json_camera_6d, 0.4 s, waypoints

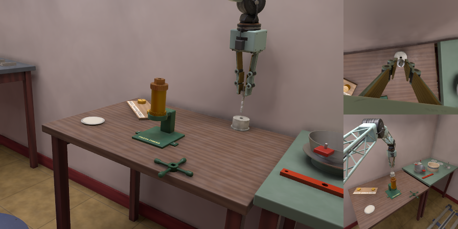R 302 -106 1241, 2 93 37, 66 27 -70, 27. Camera 1198, 7 -95 -31
{"arm": {"position": [0.302, -0.106, 1.241], "rotation": [0.754, -0.259, 0.604, 0.657, 0.271, -0.704], "gripper": 0.027}}

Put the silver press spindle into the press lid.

{"arm": {"position": [0.246, -0.173, 1.185], "rotation": [0.328, -0.369, 0.869, 0.944, 0.166, -0.286], "gripper": 0.017}}
